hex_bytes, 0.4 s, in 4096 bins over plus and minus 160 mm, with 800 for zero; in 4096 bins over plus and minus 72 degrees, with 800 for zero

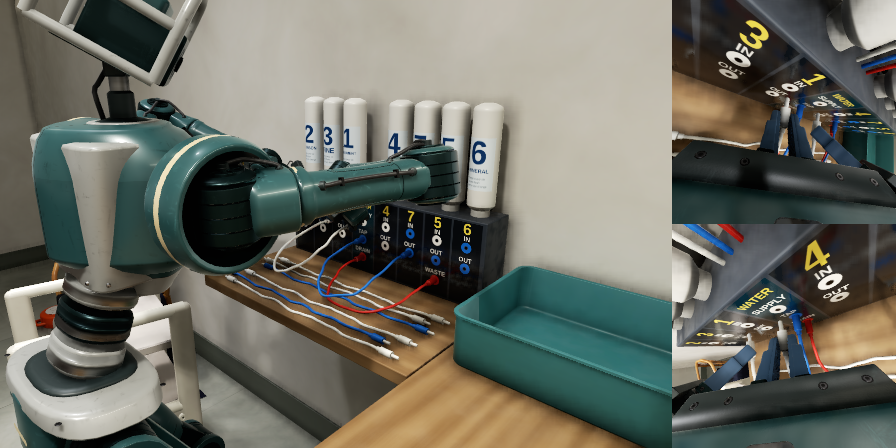R 32 350 1135, 12 69 71, 63 50 -59, 12. L -24 349 1193, 70 69 16, 63 -50 -59, 12. Base. Camera 1273, 0 29 96, 100 1 0

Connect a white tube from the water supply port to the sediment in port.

88F7FF8557FA7EF807EFB88080084F7F87F980CFFF800800800
